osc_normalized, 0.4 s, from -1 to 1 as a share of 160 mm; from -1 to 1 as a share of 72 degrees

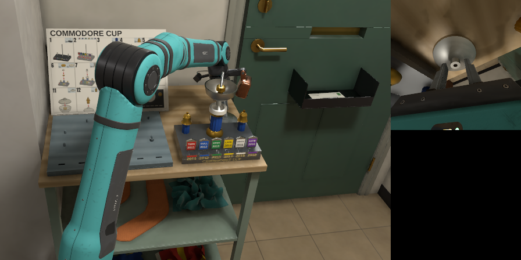R 767 -349 821, -3 -26 -97, 99 -11 0, 38. Camera -502 -244 1590, 82 0 -57, 5 -100 8

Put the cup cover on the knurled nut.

[-0.001, -0.002, -0.010, 0.000, 0.000, 0.000, 0.30]
